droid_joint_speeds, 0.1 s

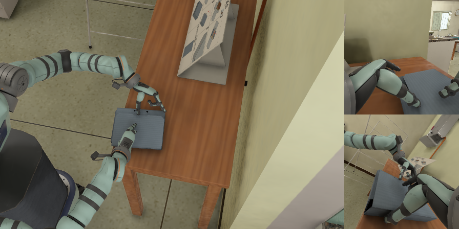R joints 93 22 -69 78 107 -33 -2, 525 208 836, -12 47 -87, 28 86 42, 58, tips 14 -8 103, 13 87 104, 6 37 62. L joints 23 51 14 112 83 -64 59, 580 319 855, 31 -65 -69, -95 -24 -20, 58, tips 17 8 102, 13 -89 104, 5 -36 63. Torso joints 117. Base. Camera 820 -365 2205, -11 45 -89, 97 24 1

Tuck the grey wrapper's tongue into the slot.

[0.00, 0.00, 0.00, 0.00, 0.00, 0.00, 0.00, 0.32, 0.000, 0.000, 0.000, 0.000, 0.000, 0.000, 0.000, 0.000, 0.000, 0.02, 0.07, 0.03, -0.06, 0.17, -0.02, -0.08, 0.31, 0.000, 0.000, 0.000, 0.000, 0.000, 0.000, 0.000, 0.000, 0.000, 0.000, 0.000, 0.000, 0.00]
